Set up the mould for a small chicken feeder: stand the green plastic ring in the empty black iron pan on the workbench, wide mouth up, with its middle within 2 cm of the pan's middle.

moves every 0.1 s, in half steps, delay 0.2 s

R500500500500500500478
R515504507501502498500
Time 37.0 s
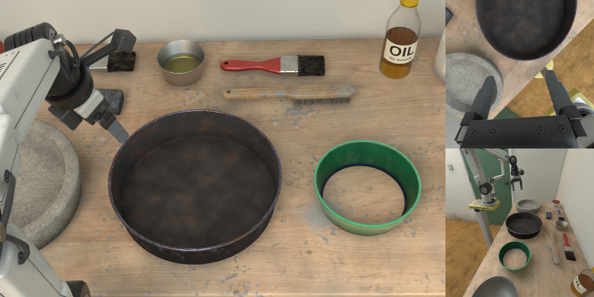C552 R447689410524595520573496432068

R536512518502504494500
R562520530502506489500
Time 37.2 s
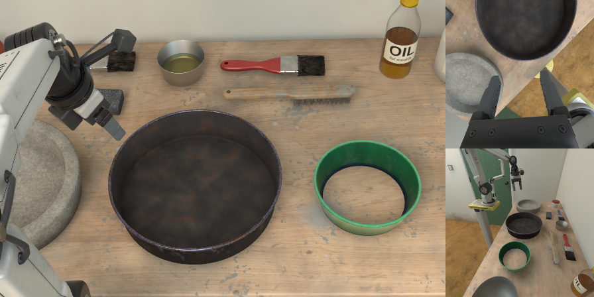C552 R448689410525595520573495432046

R584526539505506484500
R595530544506508483500
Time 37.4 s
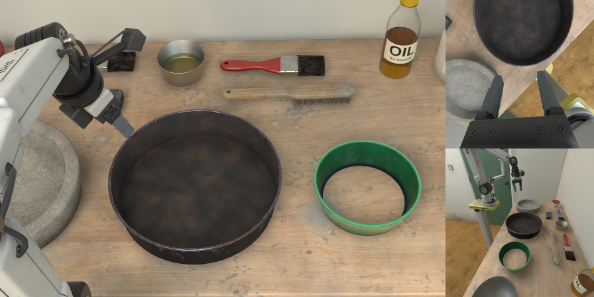C552 R454691413529594520571493430046

R599532546506508483500
R599532546505510482500
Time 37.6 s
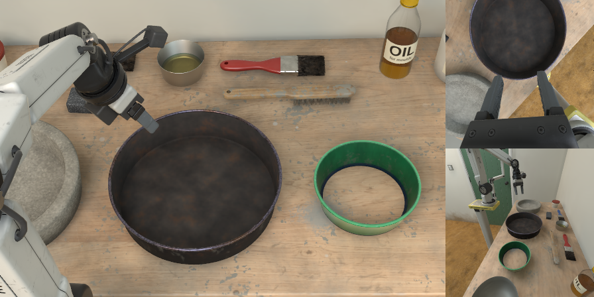C552 R465695418535591521569490428046

R599534546505510482500
R599536546506508483500
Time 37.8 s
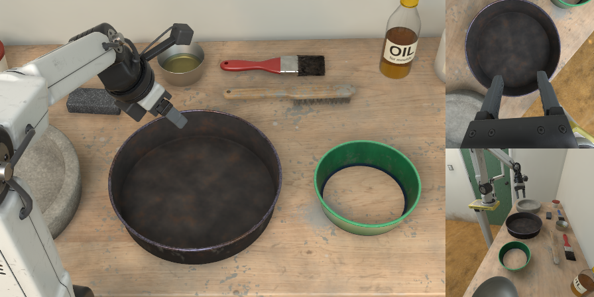C552 R475698423541589521565487425046

R598536543506508483500
R596538542505510482500
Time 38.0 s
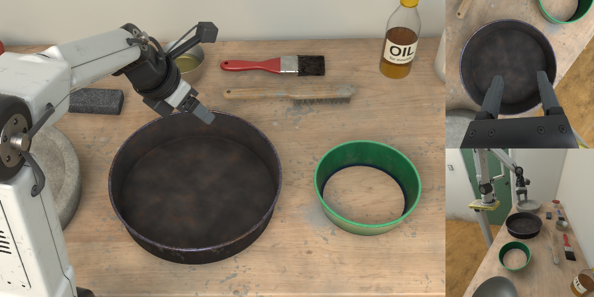C552 R486702427547586521562485423046

R596540542506510480500
R598542540507508481500
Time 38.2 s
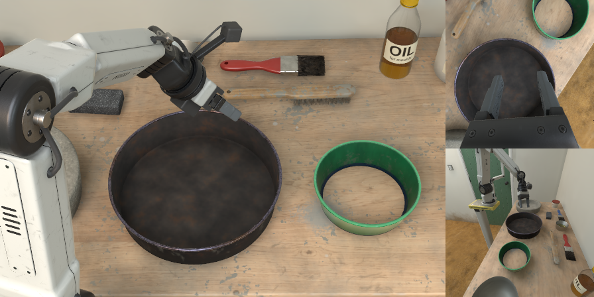C552 R496706432553582521558482421046

R596544539506508483500
R594548538506510483500
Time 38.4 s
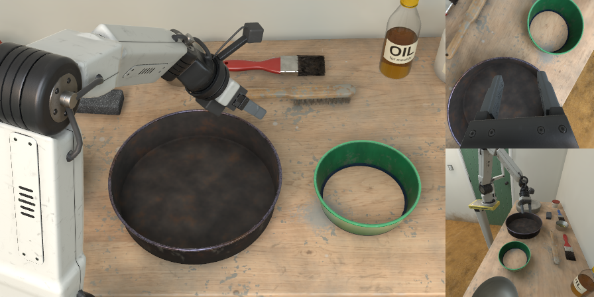C552 R507711436559578521555480419046

R592552534507510481500
R590558530507508481500
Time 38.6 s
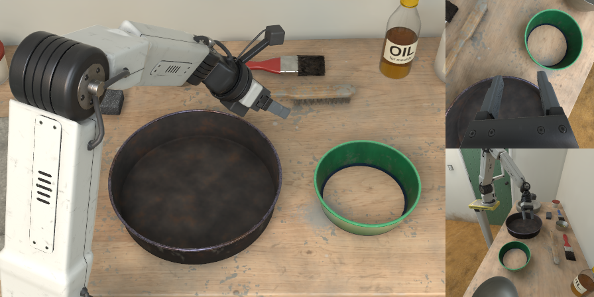C552 R517716440565574520550478416046

R587564527505508482500
R577566520503508483500
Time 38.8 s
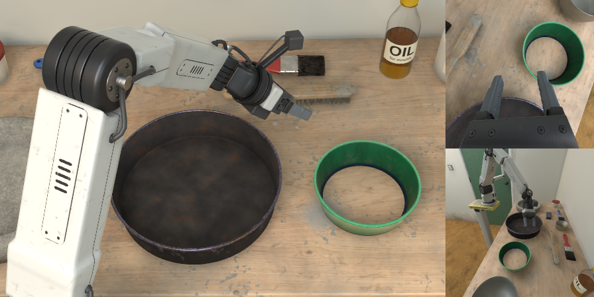C552 R526722443570569519546477414046

R562564513505508484500
R545556507506506487500
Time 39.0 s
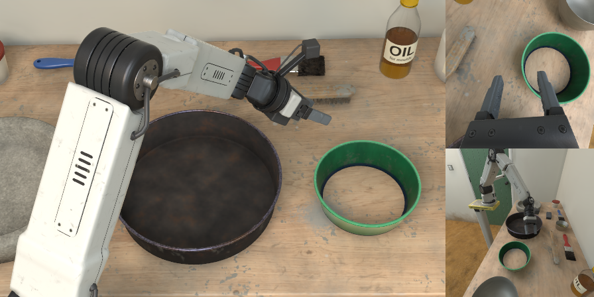C552 R535729445575564518542475413046

R531546500504506490500
R517530499502504494500
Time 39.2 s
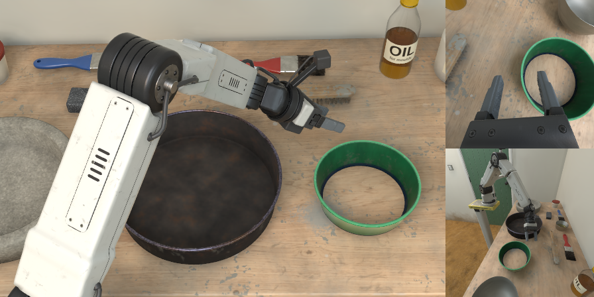C552 R540736446578560517539475411046

hold
hold
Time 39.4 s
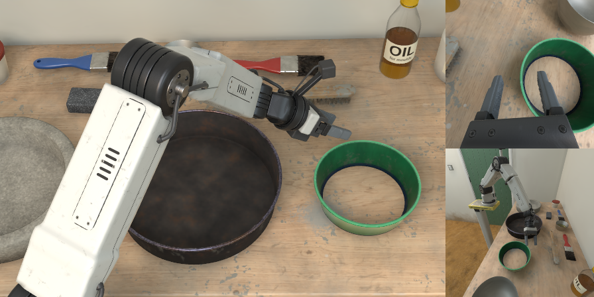C552 R542739446580558516537474411046

R500504500
R507522497
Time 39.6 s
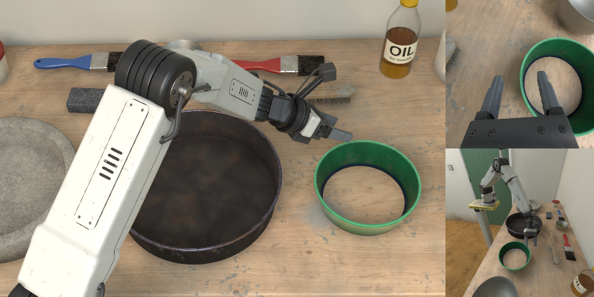C552 R542739446580558516537474411046

R513540494501498498500
R514542492
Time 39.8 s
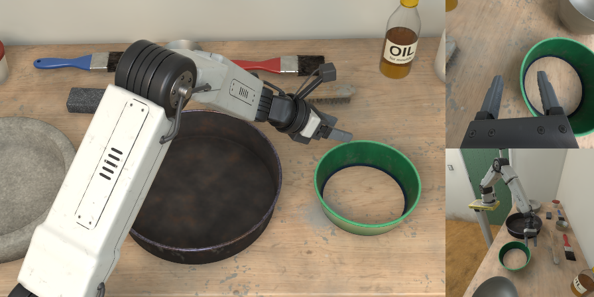C552 R543741446580558516537474411046

R513538494500500500500
R511526498
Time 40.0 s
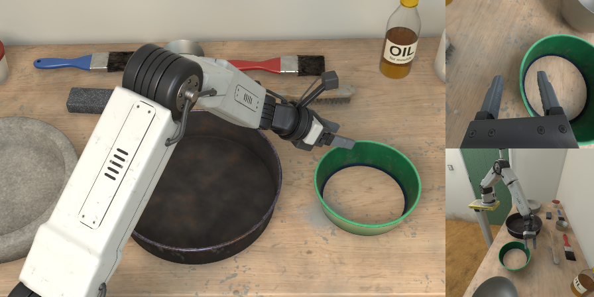C552 R544746445580557517537474411046

R507516500
R503508499
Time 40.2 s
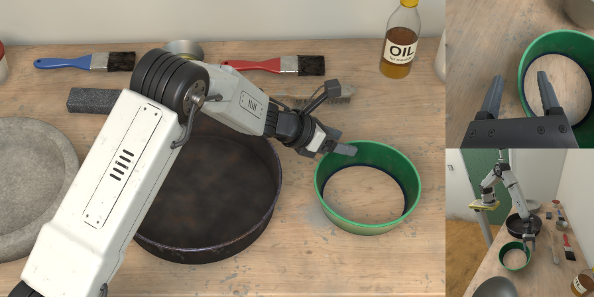C552 R546749444580558516537474411046

hold
R500500500
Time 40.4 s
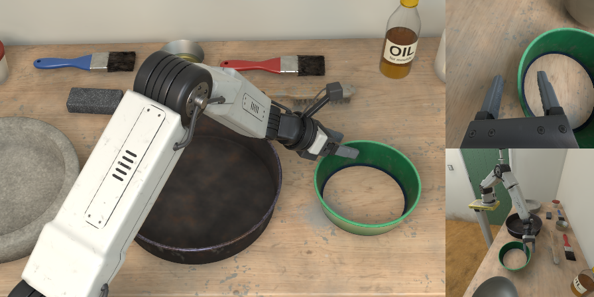C552 R546750444580558517537474411046

R500500500500500500460
R500500500500500500460
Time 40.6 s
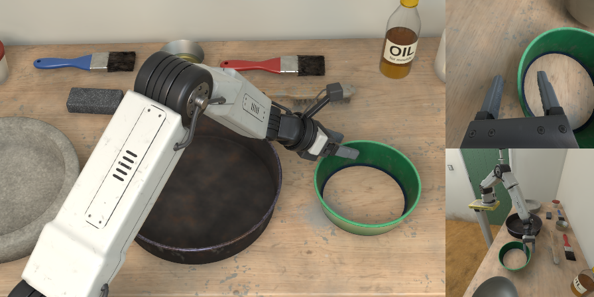C552 R546750444580558517537474411046

R500500500500500500465
hold
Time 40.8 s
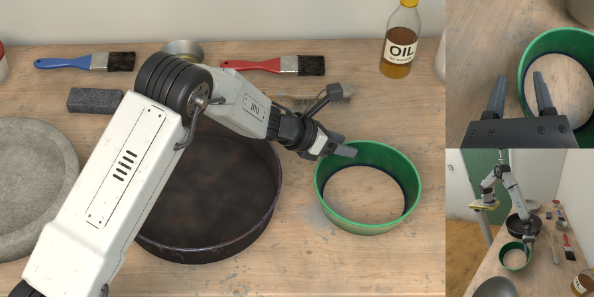C552 R546750444580558517537474411014

hold
hold
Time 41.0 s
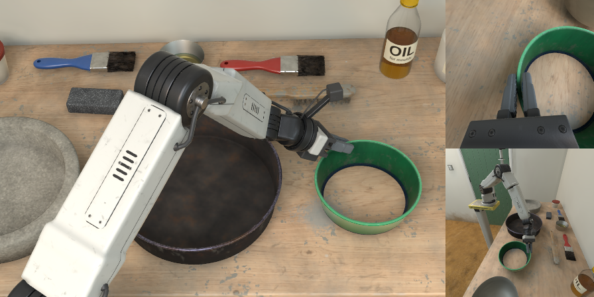C552 R546750444580558517537475411007

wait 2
R500484500
R498466499
R493446500
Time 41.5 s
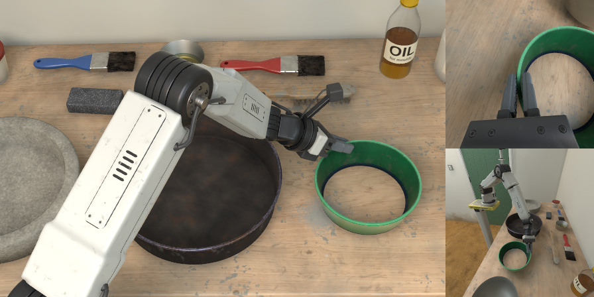C552 R546749444580558517537475411007

R484432499500496500500
R467420500498488499500
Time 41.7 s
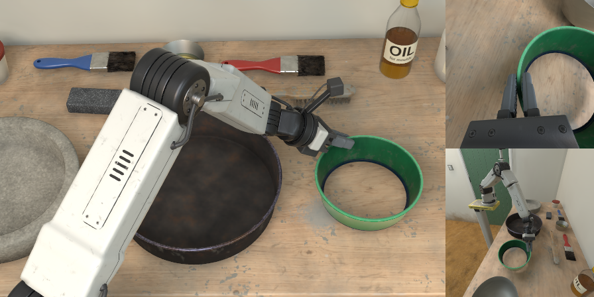C552 R545744444580558517537475411007

R449416499498482499500
R428426497500478500500
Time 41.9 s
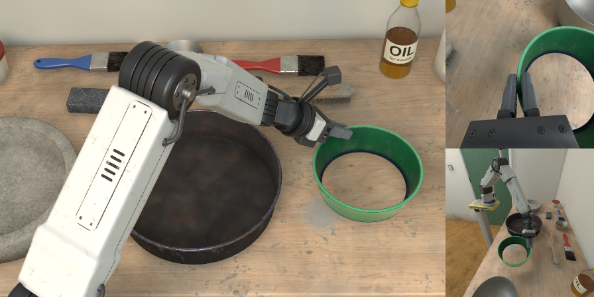C552 R542735444579558520540474412007

R416442494500478500500
R406456495500478500500
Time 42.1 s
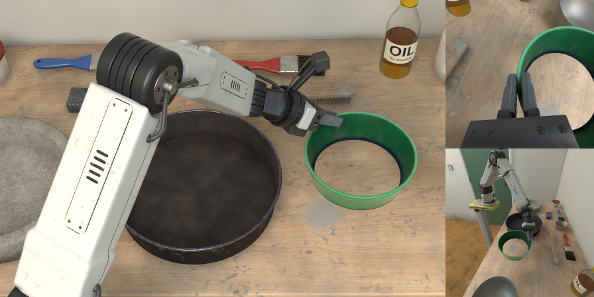C552 R535727444578557526547474416007

R400468494500478500500
R397478494500478500500
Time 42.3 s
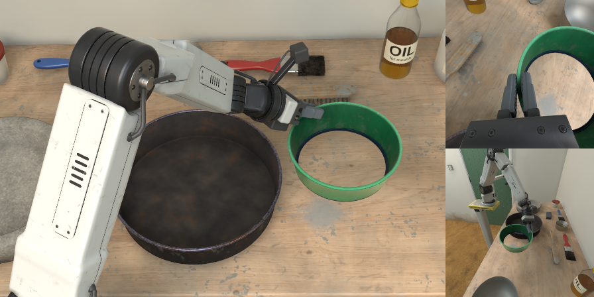C552 R525722443575557532554474420007

R396484493500476500500
R396490493500476500500
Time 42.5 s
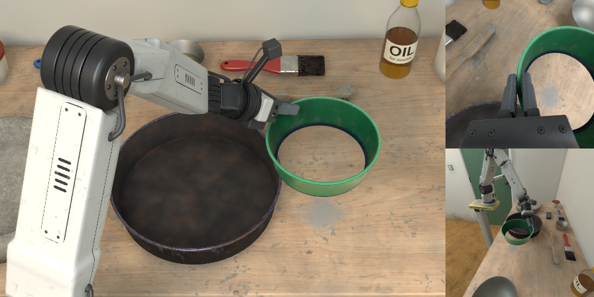C552 R514719443572557538560474425007

R394494495497478501500
R394498495497478501500
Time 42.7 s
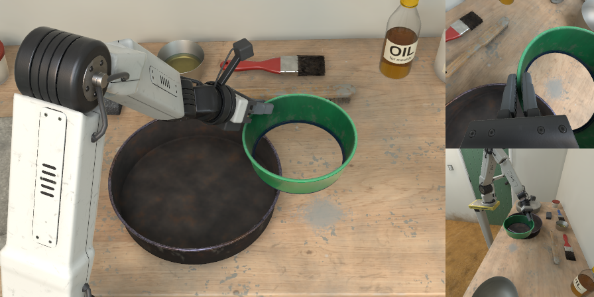C552 R502718442569557545567474430007

R394504492500476500500
R394512492500476500500
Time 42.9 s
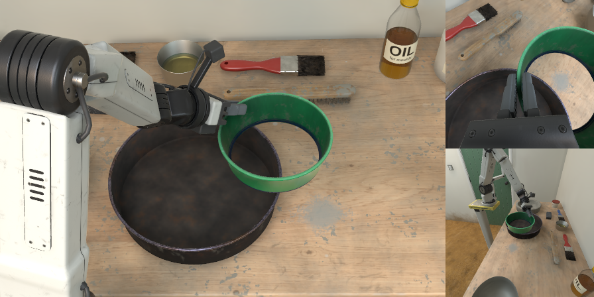C552 R491718441565558550572474436007

R396518493500478500500
R400530494500478500500
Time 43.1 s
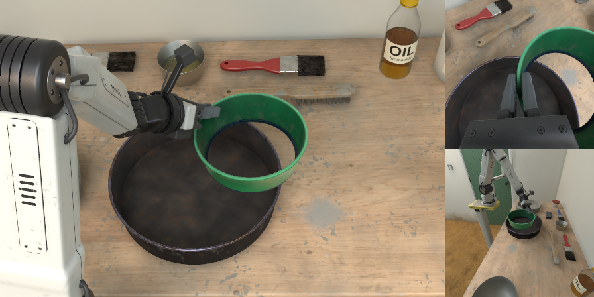C552 R479719441560558555578474443007

R406542495500478500500
R427556496500482500500
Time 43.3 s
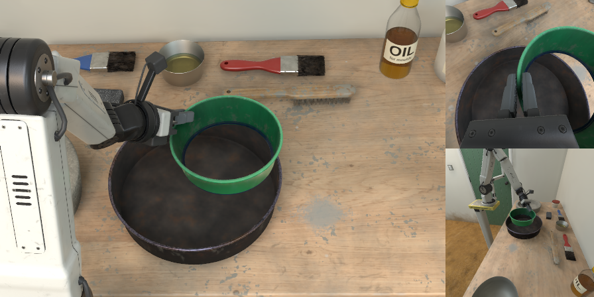C552 R468722440555558560582474449007

R453562496500488500500
R475556498
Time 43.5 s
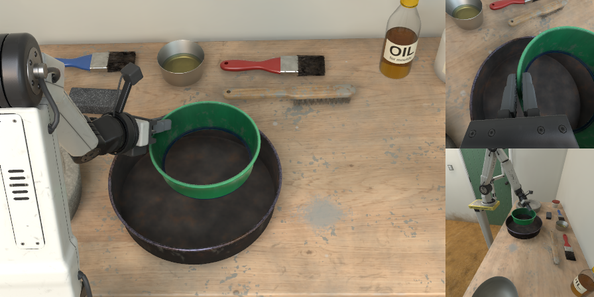C552 R460728439551557564585474455007

R491544499
R497526501
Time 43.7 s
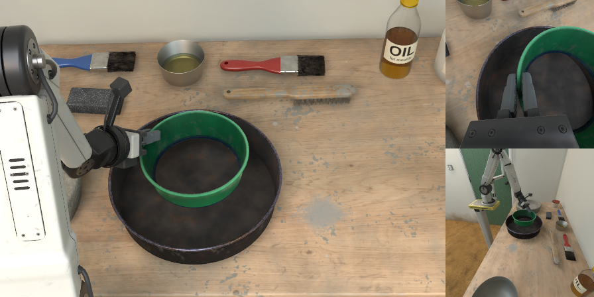C552 R457734439550557565586474457007

hold
hold
